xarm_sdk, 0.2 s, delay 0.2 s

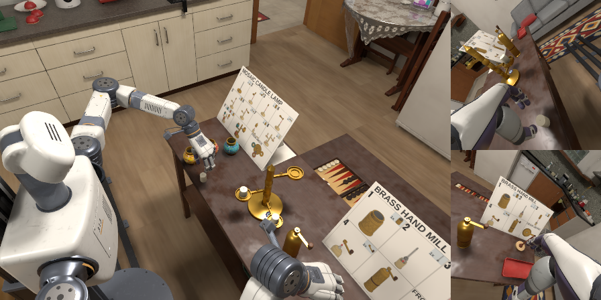R 600 -291 311, 0 0 -100, 100 0 0, 96, tips 15 -12 123, 21 106 124, 4 106 125, -13 107 122, -28 104 102. L 445 319 97, 1 -1 -100, -53 85 -1, 41, tips 15 -19 124, 23 -75 125, 6 -75 125, -10 -40 66, -21 -40 59. Base. Camera 360 -503 1044, 15 68 -72, 98 -21 0
right.set_servo_cartesian([599.6, -290.8, 311.2, 180.0, 0.0, 90.0])
right.set_gripper_position(850)
right.move_thumb(15.0, -12.0, 123.1)
right.move_index(21.1, 105.7, 124.2)
right.move_middle(4.0, 106.3, 125.3)
right.move_ring(-12.5, 106.7, 121.6)
right.move_little(-28.1, 104.4, 102.2)
left.set_servo_cartesian([444.7, 318.7, 96.7, -179.6, 0.1, -147.8])
left.set_gripper_position(359)
left.move_thumb(15.1, -19.0, 124.3)
left.move_index(23.4, -74.5, 125.4)
left.move_middle(5.9, -74.6, 125.3)
left.move_ring(-9.7, -40.4, 66.2)
left.move_little(-21.0, -39.6, 59.0)
base.move(0.0, 0.0, 0.0)

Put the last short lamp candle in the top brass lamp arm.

right.set_servo_cartesian([599.8, -291.0, 311.1, 180.0, 0.0, 90.0])
left.set_servo_cartesian([443.2, 319.9, 78.7, -179.7, 0.2, -147.8])
left.move_thumb(15.1, -18.3, 124.2)
left.move_index(23.5, -75.2, 125.4)
left.move_middle(5.8, -75.3, 125.3)
left.move_ring(-9.8, -40.3, 65.4)
left.move_little(-20.7, -39.6, 59.2)
base.move(0.0, -0.1, 0.0)
